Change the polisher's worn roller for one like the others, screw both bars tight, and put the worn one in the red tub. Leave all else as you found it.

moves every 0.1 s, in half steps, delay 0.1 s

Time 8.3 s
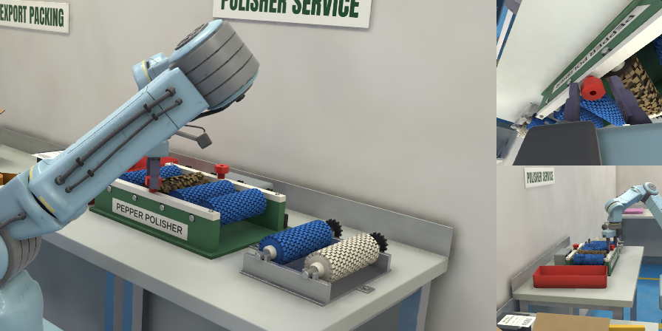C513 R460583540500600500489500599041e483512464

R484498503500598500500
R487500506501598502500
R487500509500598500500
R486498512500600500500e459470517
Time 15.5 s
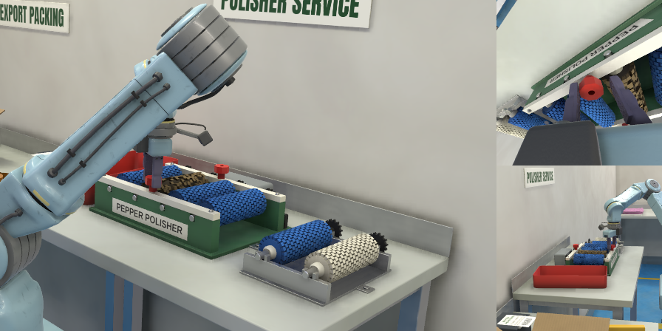C513 R461582541500600500456500590041e483512464

R496500498500526500500
R493500492500556500500
R488500492500578500500e478482496
R486502496500592500500e474478501
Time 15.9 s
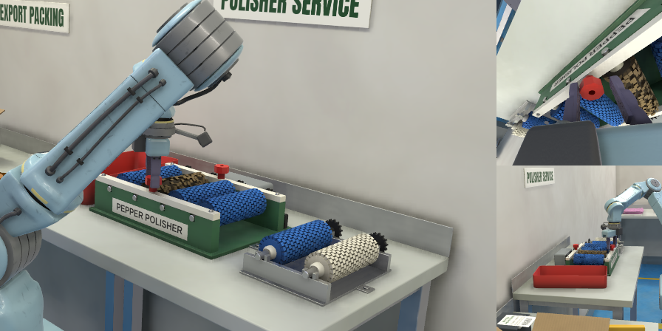C513 R460582540500600500483500599041e480509464

R484500503500598500500e467472505
R484500506500598500500e463470509
R485500507500600500500e459470511
R487500509500600500500e458468515
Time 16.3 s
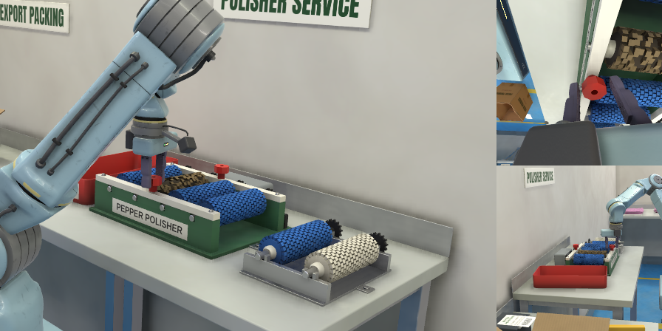C513 R457582540500600500554500584041e472503466

R489500512500602500500e455468518
R493500517500606500500e452470521
R496498517500608500500e452474521
R499498517500608500500e453476522
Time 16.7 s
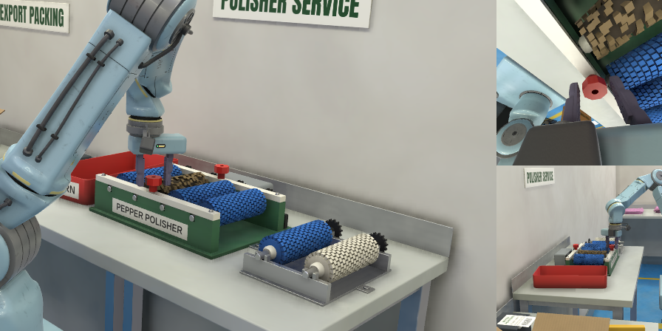C513 R455582543500600500598500520041e462497470

R502500517500606500500e454478524
R507500518502608499500e457480524
R510500515500610500500e463484521
R513500512501608502500e467488520
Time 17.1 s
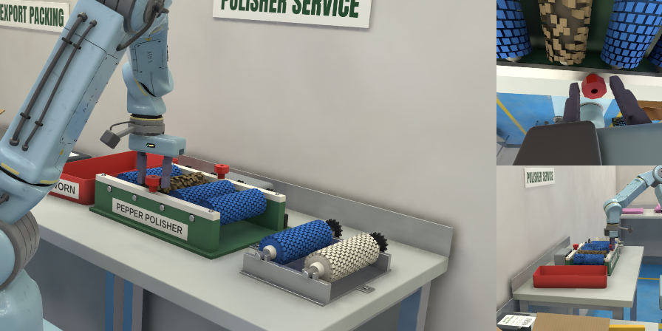C513 R455582547500600500581500442041e452493475

R515500511500608500500e470490518
R515498505500608500500e473492515
R517500501500608500500e475494511
R518500500500608500500e477494510
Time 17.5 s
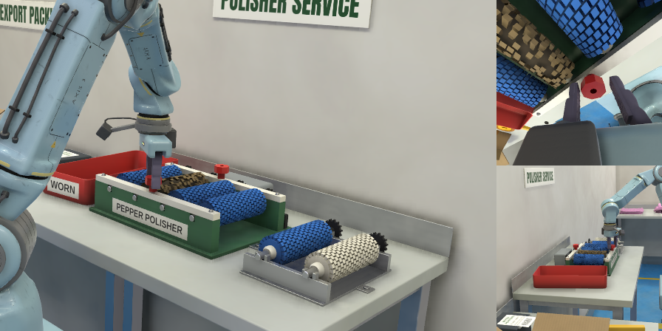C513 R459582549500600500511500401041e446491479

R517500498500606500500e480494507
R515500493500608500500e478492506
R514500488501608502500e479492503
R512500487501608502500e477492501
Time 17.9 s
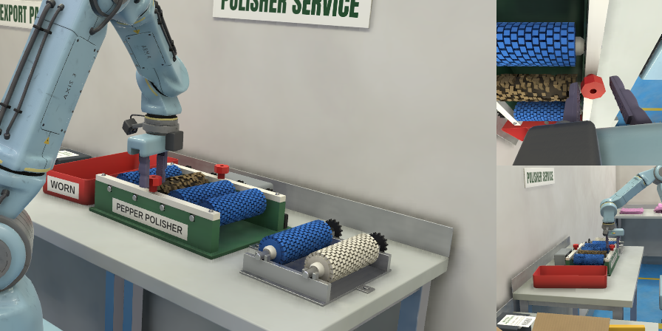C513 R462582548500600500435500424041e441489480

R510500484500608500500e477494498
R504500483500608500500
R501498483500602500500
R497500487500586500500
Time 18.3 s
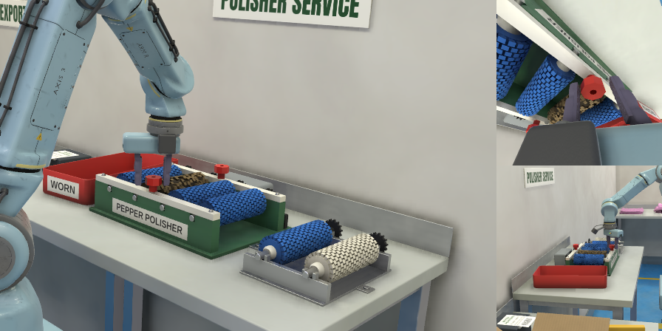C513 R464582544500600500400500496041e436488480

R495500491500564500500
R496500495500530500500
hold
R498500501500500500500
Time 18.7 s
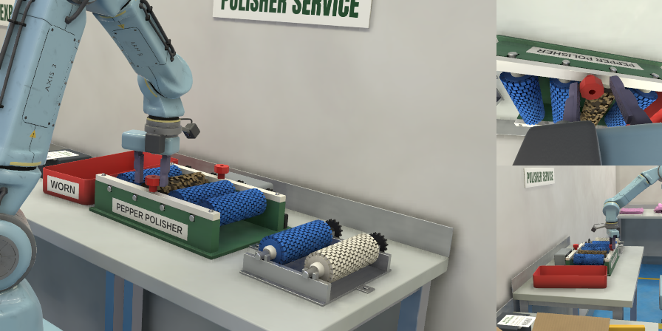C513 R463582543500600500406500534041e434487480

hold
hold
R501500502500500500460
hold
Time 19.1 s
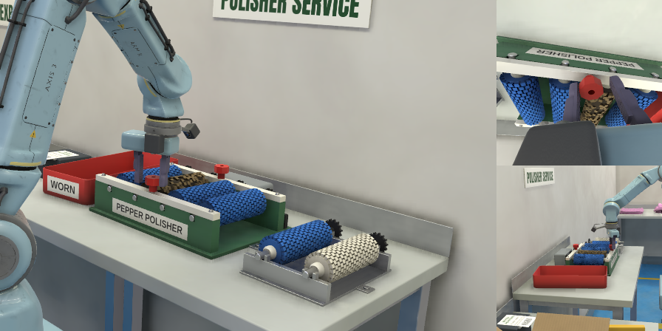C513 R463582543500600500406500534041e434487480

R500500500
hold
hold
hold
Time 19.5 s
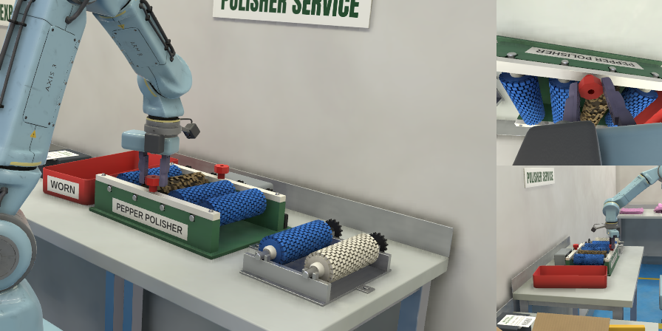C513 R463582543500600500406500534030e434487480

R502500499500488500500
R503500503500458500500
R502500509500430500500
R499500511500408500500e523506499
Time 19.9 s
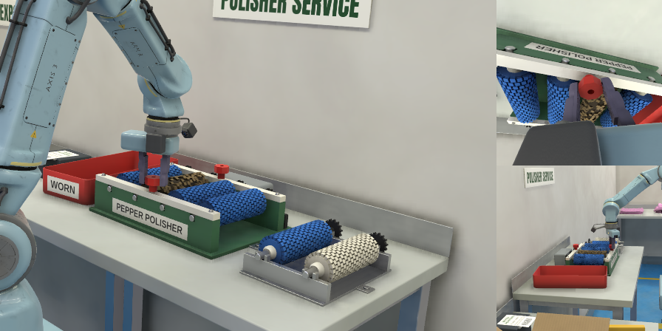C513 R463582544500600500401500513030e435488480

R498500513500396500500e526506496
R495500512500392500500e524506497
R491500511500394500500e521506497
R489500509500392500500e520504496
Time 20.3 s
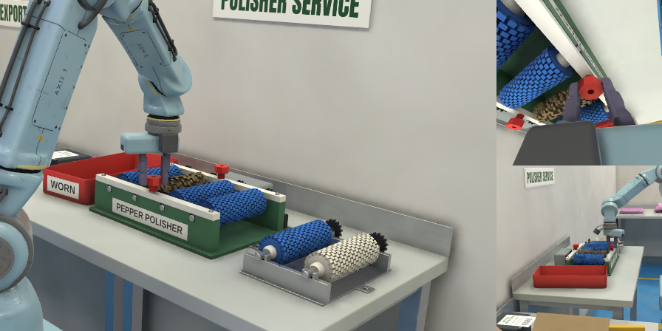C513 R463582547500600500420500439030e441489480

R487500506500392500500e520504496
R485500505500392500500e520506493
R484500500499392498500e521506490
R483502499500392500500e522506489
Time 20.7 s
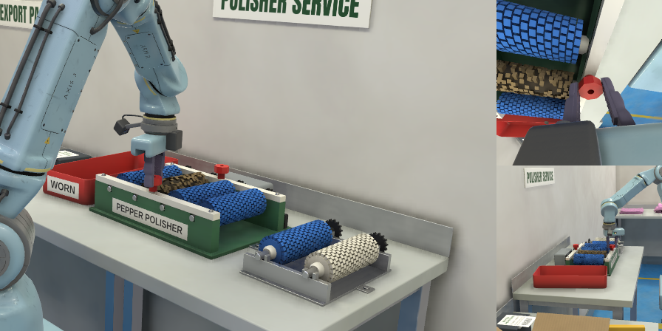C513 R460582548500600500490500400030e446490478

R485502495500392500500e524506488
R485502492500392500500e525508483
R486502491500394500500e530510482
R490502488500394500500e535512480
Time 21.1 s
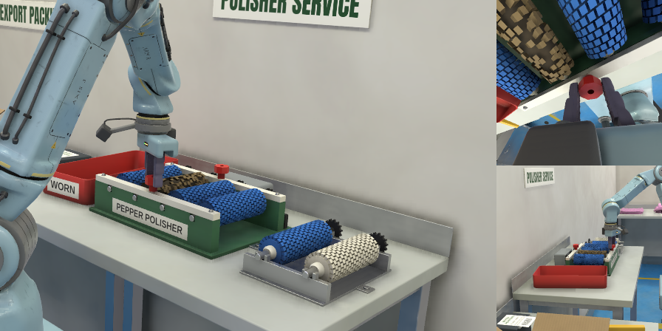C513 R457582547500600500567500425030e451492475

R491502487500392500500e540516479
R494502484499392498500e544518478
R497502484500392500500e547522478
R500502484500392500500e547526478
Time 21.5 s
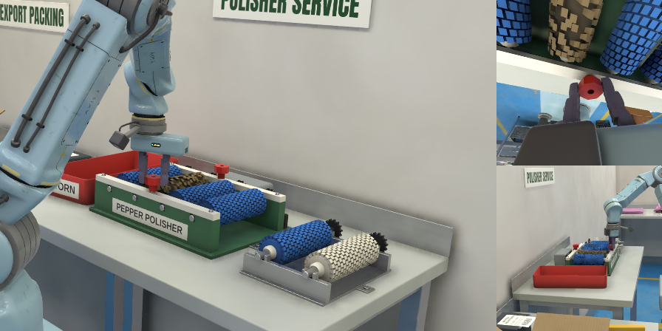C513 R456582545500600500600500498030e461496470

R503502485500394500500e548528479
R505502488500394500500e551530482
R506502489500396500500e548532485
R508502491500398500500e545532488
